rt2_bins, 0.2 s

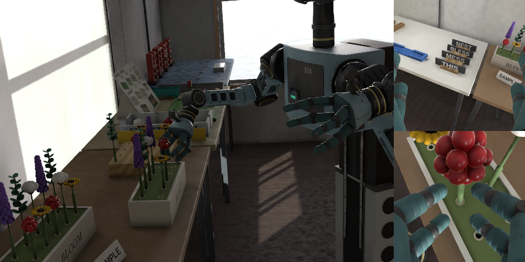R 446 -311 162, 58 42 -69, 59 -81 0, 22, tips 19 -19 131, 19 19 131, -19 19 131, -19 -19 131. L 376 428 436, 96 -14 -23, -11 -99 13, 112, tips 19 66 131, 19 -66 131, -19 -66 131, -19 66 131. Base. Camera 900 1300 752, -31 -90 -29, -94 35 -8

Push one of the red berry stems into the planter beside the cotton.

0 117 119 143 134 120 128 204 128 128 128 128 128 128 128 128 128 128 128 128 128 128 128 128 128 128 0 128 128 128 128 128 128 128 128 128 128 128 128 128 128 128
